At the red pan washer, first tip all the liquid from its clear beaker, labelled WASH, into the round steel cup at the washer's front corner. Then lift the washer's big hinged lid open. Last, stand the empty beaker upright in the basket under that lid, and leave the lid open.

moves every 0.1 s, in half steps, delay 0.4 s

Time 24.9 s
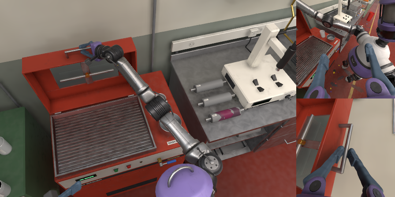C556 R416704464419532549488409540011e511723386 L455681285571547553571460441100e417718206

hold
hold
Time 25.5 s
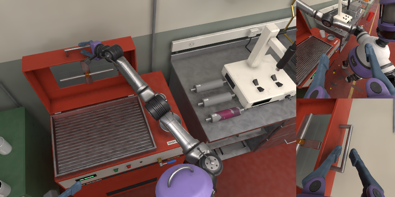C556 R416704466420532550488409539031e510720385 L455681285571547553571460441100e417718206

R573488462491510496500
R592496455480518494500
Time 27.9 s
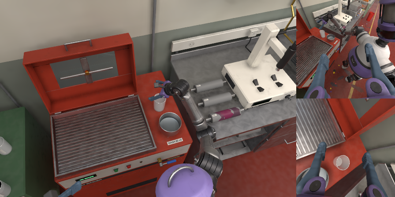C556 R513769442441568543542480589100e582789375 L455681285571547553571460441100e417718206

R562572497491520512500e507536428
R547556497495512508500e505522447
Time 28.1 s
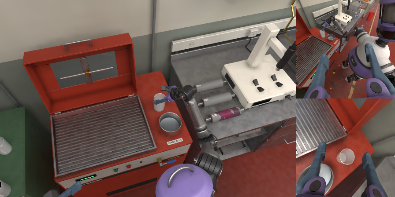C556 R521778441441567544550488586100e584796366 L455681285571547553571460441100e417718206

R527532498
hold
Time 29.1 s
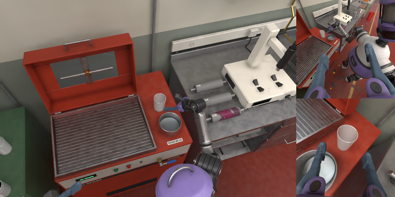C556 R536795440441564549564500577100e585805349 L455681285571547553571460441100e417718206

R449556543
R455548537e466502516
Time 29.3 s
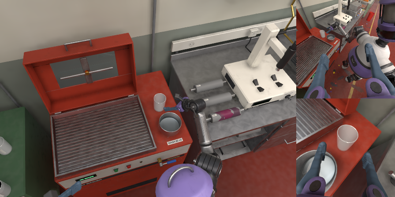C556 R535796441441564549564500577100e585805349 L455681285571547553571460441100e417718206

R464538529e468502513
R472530524
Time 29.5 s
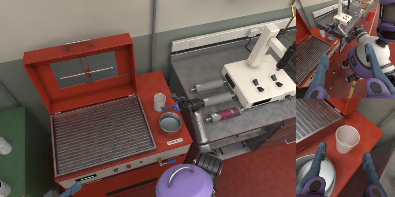C556 R529802446441564549564500577100e582805352 L455681285571547553571460441100e417718206

R477524519
R486514511
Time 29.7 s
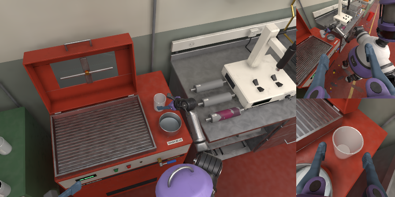C556 R524807450441564548564500577100e580805353 L455681285571547553571460441100e417718206

hold
hold
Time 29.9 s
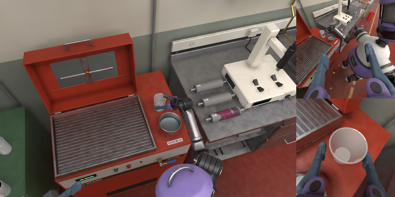C556 R520811453441564549564500577100e575805355 L455681285571547553571460441100e417718206

R500500500500500500475
hold
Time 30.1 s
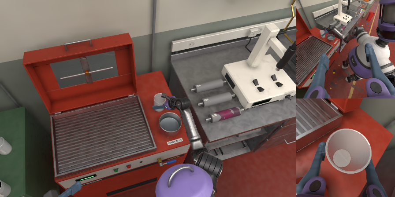C556 R519813455441564549564500577100e574805355 L455681285570547553571460441100e417718206

hold
hold
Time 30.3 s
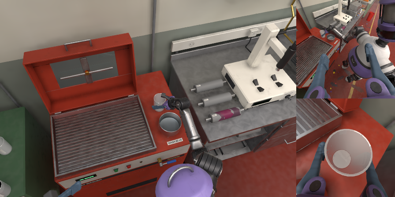C556 R518813455441564549564500577100e574805356 L455681285571547553571460441100e417718206

hold
hold
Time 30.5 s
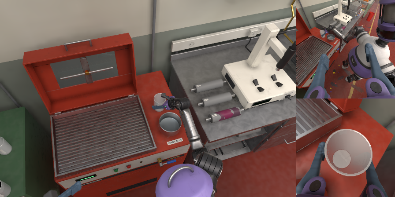C556 R518813455441564549564500577090e574805356 L455681285571547553571460441100e417718206

R502500499500500500493
R502500499500500500504
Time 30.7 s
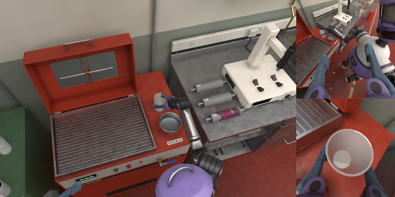C556 R518813455441564549564500577081e574805356 L455681285571547553571460441100e417718206

R500500500
hold
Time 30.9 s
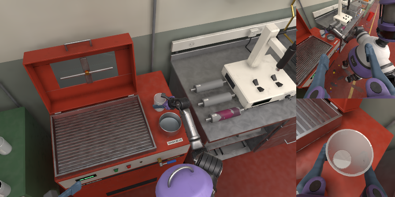C556 R518813455441564549564500577081e574805356 L455681285571547553571460441100e417718206

hold
hold
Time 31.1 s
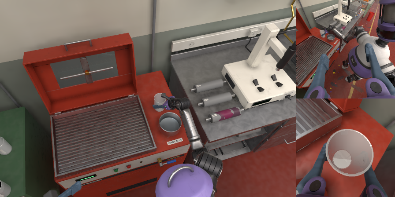C556 R519813455441564549564500577080e574805356 L455681285571547553571460441100e417718206

hold
R495472496
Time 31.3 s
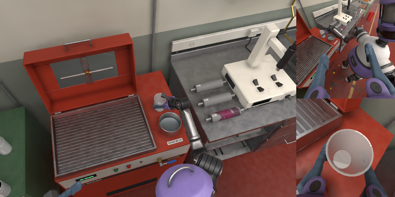C556 R519813455441564549564500577081e574805356 L455681285571547553571460441100e417718206

R490442492
R483418487e491488524
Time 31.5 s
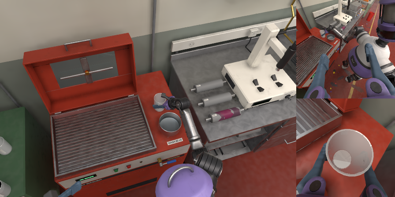C556 R519813455441564549564500577081e574805356 L455681285571547553571460441100e417718206

R474408481500496500500e486486530
R458412470500488500500
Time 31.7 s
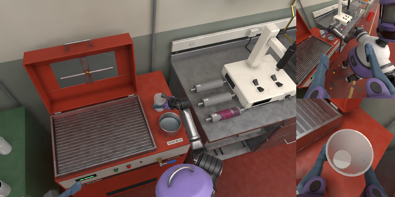C556 R518813455441564549564500577081e574805356 L455681285571547553571460441100e417718206

R442428456500480500500
R429450445500476500500
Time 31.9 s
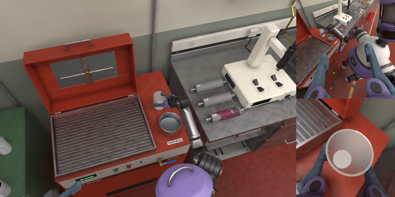C556 R517805454441564549564500577081e574804357 L455681285571547553571460441100e417718206

R422472438498474501500e476498510
R417488434499474503500e469504500
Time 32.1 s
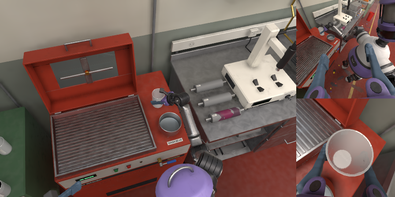C556 R514795451440564548562500578081e573802361 L455681285571547553571460441100e417718206

R414498433501474502500e469504496
R416502432500474500500e470504497
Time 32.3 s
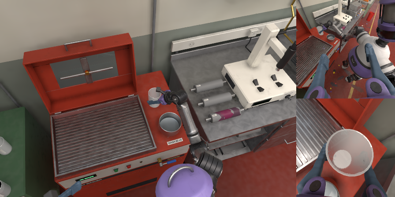C556 R507788446437564543556499583081e572800364 L455681285571547553571460441100e417718206

R416506432498474501500e467504497
R416512432498474501500e466504495
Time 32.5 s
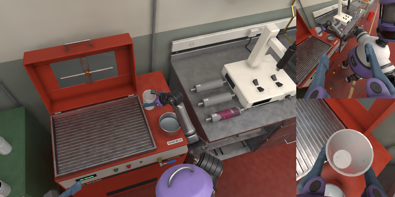C556 R498785439433564536547500588081e569800366 L455681285571547553571460441100e417718206

R417518434500474500500e466506490
R425532438500478500500
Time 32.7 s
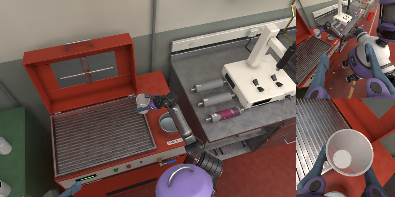C556 R488785431430564530539499592081e566800365 L455681285571547553571460441100e417718206

R432540446500484500500
R446542458501492502500
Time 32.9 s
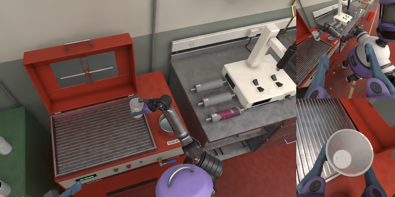C556 R477787422426564521527500596081e560801364 L455681285571547553571460441100e417718206

R466534472
R484520486
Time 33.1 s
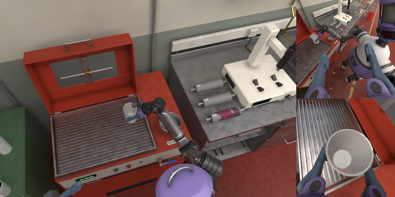C556 R470789417425565516520500598081e558801364 L455681285571547553571460441100e417718206

hold
R500500500
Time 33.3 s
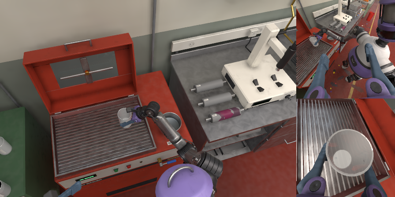C556 R462795410424564512515500599081e555803361 L455681285571547553571460441100e417718206

hold
R500502500
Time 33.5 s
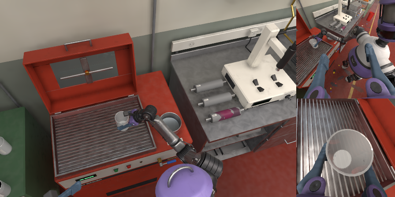C556 R460797408424564512515500599081e555804359 L455681285571547553571460441100e417718206

R501516502e499504491
R501530502e502508485
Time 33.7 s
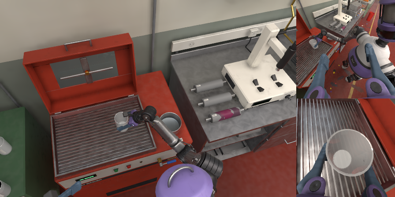C556 R460797408424564512515500599081e555804359 L455681285571547553571460441100e417718206

R500536500
R500532500
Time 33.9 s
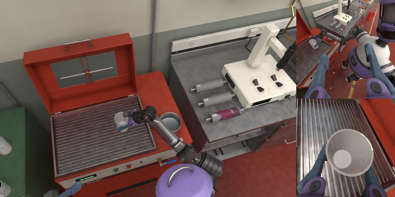C556 R460797408424564512515500599081e555804359 L455681285571547553571460441100e417718206

R502520499
hold
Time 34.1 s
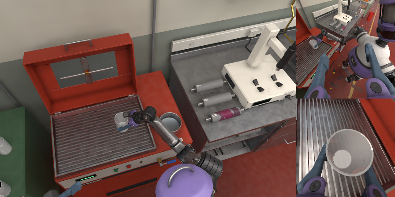C556 R460800408424564512515500599081e555805358 L455681285571547553571460441100e417718206

hold
R500500500500498500519
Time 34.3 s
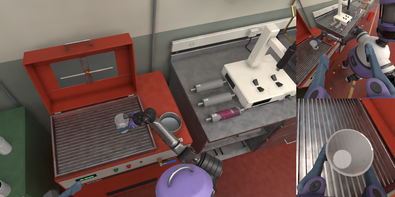C556 R460804408424564512515500599081e555805356 L455681285571547553571460441100e417718206

hold
hold
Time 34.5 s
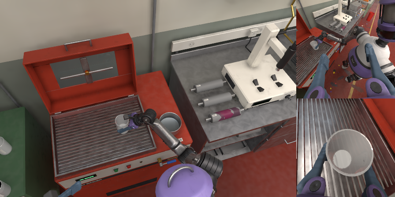C556 R460805408424564512515500599081e556806355 L455681285571547553571460441100e417718206

hold
R511490498
